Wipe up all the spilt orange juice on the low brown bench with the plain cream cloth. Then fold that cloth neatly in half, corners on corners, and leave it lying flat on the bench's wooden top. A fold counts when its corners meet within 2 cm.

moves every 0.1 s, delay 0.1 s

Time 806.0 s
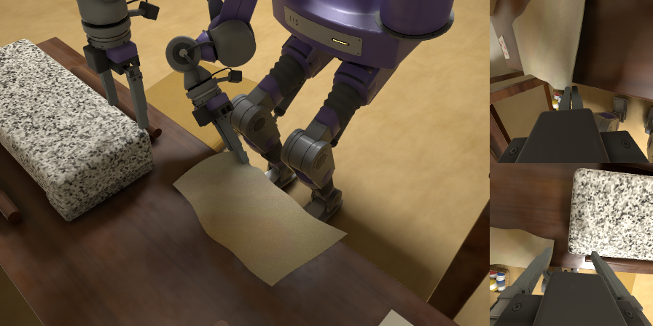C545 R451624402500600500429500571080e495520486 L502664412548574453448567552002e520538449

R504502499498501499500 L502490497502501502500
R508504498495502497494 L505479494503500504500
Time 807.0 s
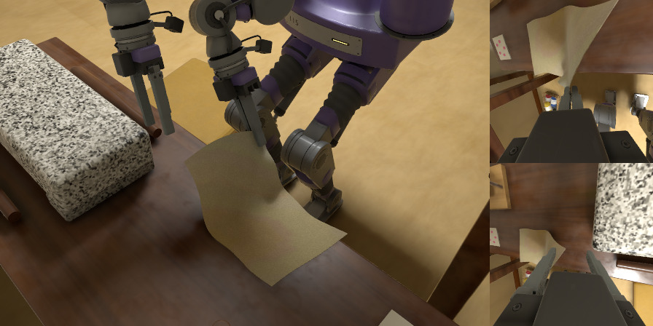C545 R466630399518592465441539571061e496514492 L511642403531591471436542564002e549509448

R519507496487504492500 L506494493504500505500
R517506497488504492500 L503498498501500502500
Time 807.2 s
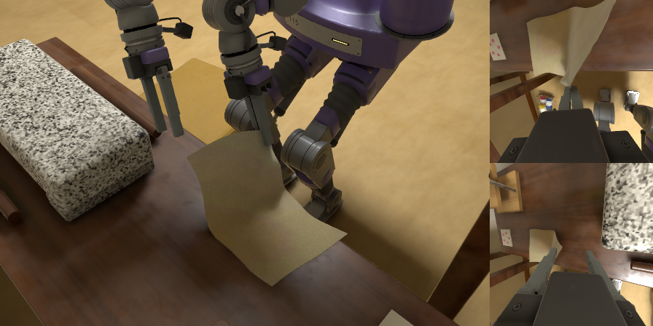C545 R471632398522587455445549568058e495514493 L513640400525594475434535566002e553507448

R514505497491503494500 L500500500
R510504498494502496500
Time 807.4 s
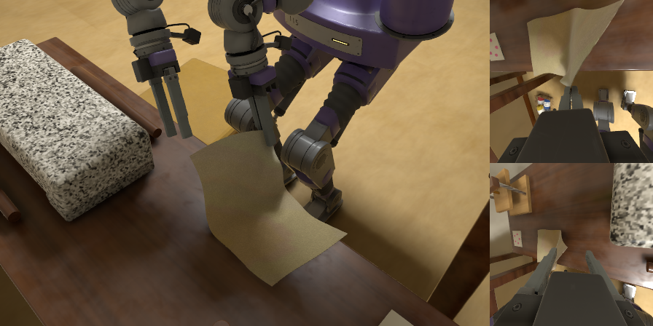C545 R474633397526581447450558565058e495515492 L513640400524594476433534566002e553507448

R506502499 L500500500
R501500500499500499497
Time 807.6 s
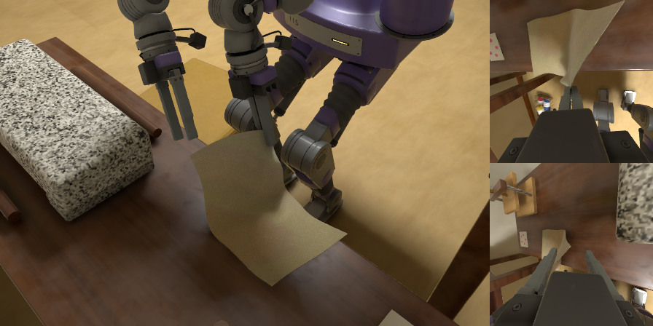C545 R476634397527579444453561563058e495515492 L513640400524594475433534566002e553507448

R500500500500500500497
R500500500500500500500
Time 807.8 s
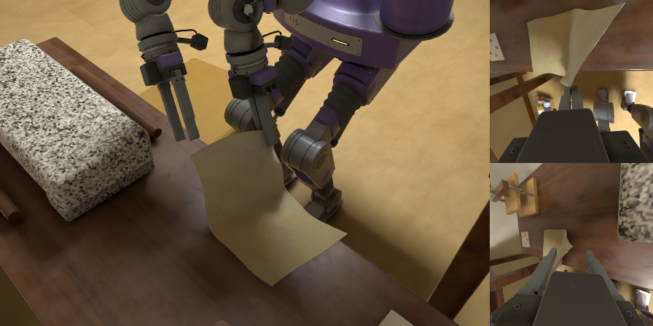C545 R476634397527578444453562563058e494515492 L513640400524594475433534566002e553507448

hold
hold
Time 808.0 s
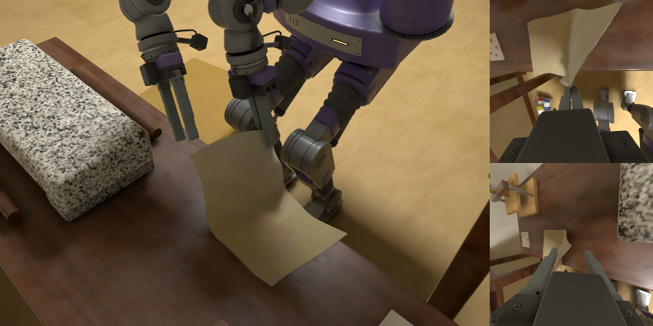C545 R476634397527578444453562563055e495515492 L513640400524594475433535566002e553507448

hold
hold
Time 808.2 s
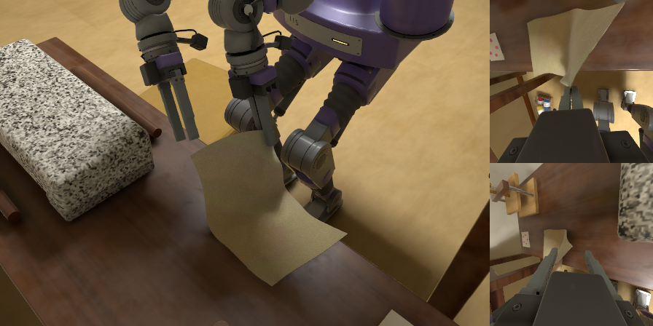C545 R476634397527578444453562563055e495515492 L513640400524594475433535566002e553507448

hold
R503507496500500500497
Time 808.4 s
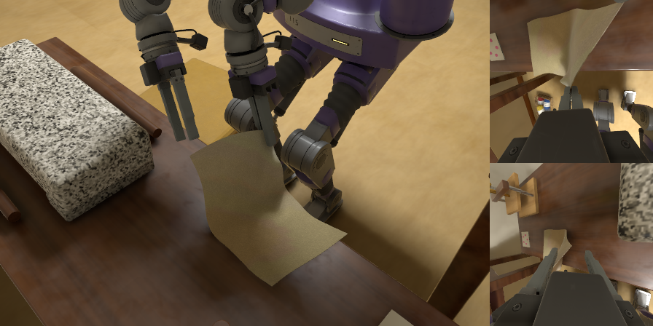C545 R476634397527578444453562563055e495515492 L513640400524594475433535566002e553507448

R507514491500500500494
R509518488
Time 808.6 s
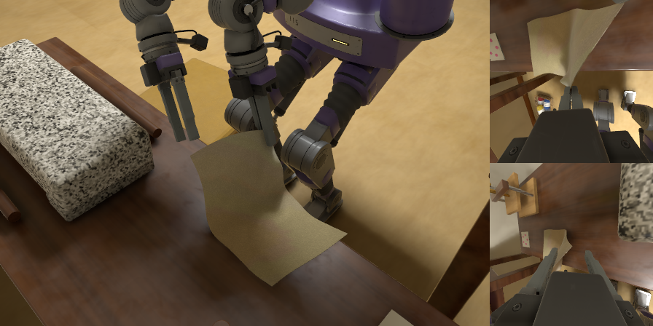C545 R477636396527578444453562563050e494517490 L513640400524594475433535566002e553507448

R510519488
R509517489
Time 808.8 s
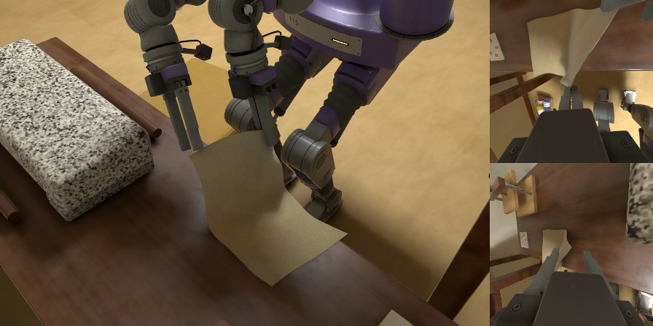C545 R479640393527578444453562563049e494520487 L513640400524594475433535566002e553507448

R506513491
R503507495
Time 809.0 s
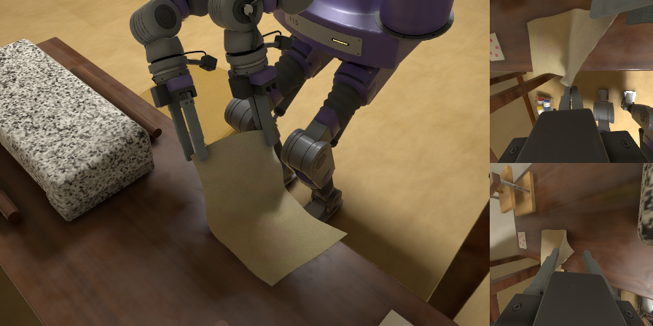C545 R481644390527578444453562563049e493522484 L513640400524594475433535566002e553507448

R501502499500500500497
hold
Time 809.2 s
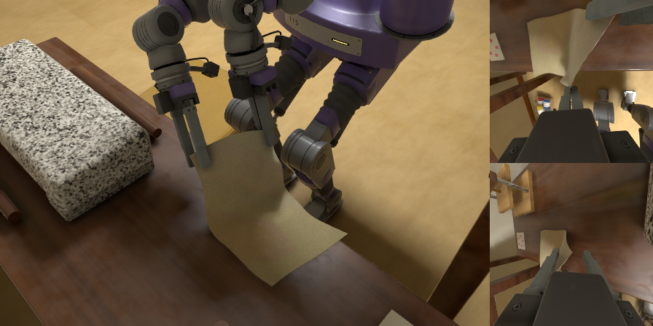C545 R482645390527578444453562563049e493523484 L513640400524594475433535566002e553507448

R500500500500500500460
R500500500500500500460
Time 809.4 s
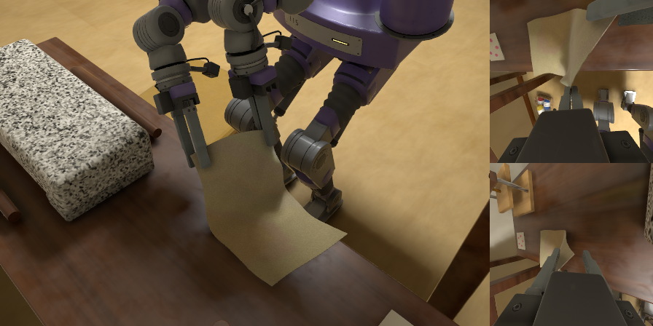C545 R482645390527578444453562563039e493523484 L513640400524594475433535566002e553507448

R500500500500500500468
hold
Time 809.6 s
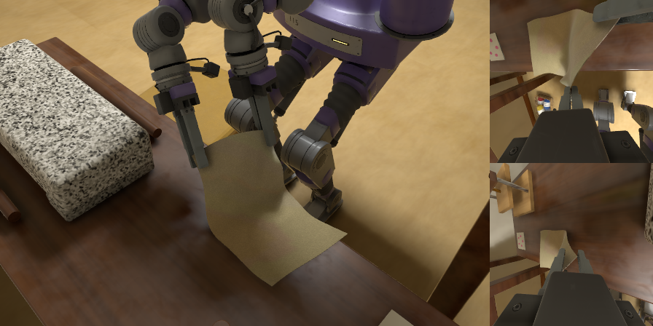C545 R482645390527578444453562563010e493523484 L513640400524594475433535566002e553507448

hold
hold
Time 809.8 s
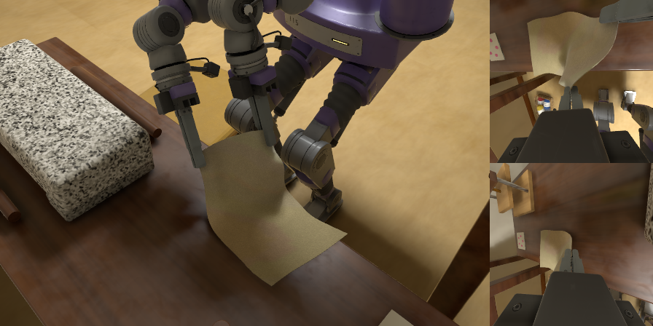C545 R482645390527578444453562563002e493523484 L513640400524594475433535566002e553507448

hold
hold
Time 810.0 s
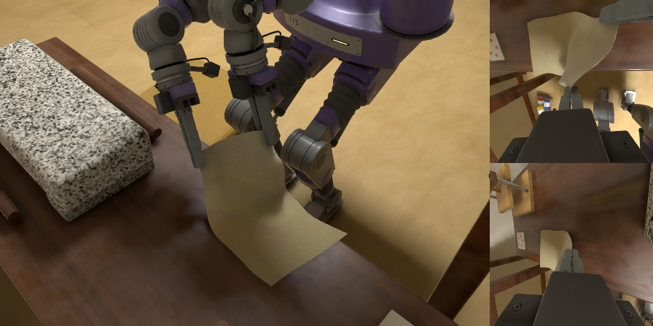C545 R482645390527578444453562563002e493523484 L513640400524594475433535566002e553507448

R503497494501498501500 L502499498503500502500
R506494488503497503500 L505497496505500505500
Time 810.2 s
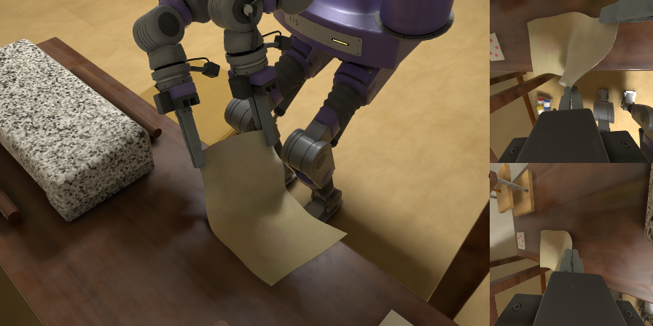C545 R482644390527578444453562563002e494523484 L513640400524594476433534566002e553507448

R509491483504495504500 L508496493507500507500
R511489479504494504500 L509496491509500509500
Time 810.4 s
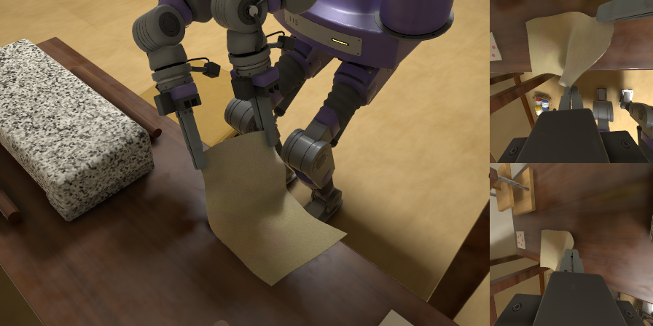C545 R483643387527580447449559563002e495522483 L514639399520596480432528568002e556505448

R512490476505494505500 L510496490510500510500
R514491475506494505500 L511497488510500510500
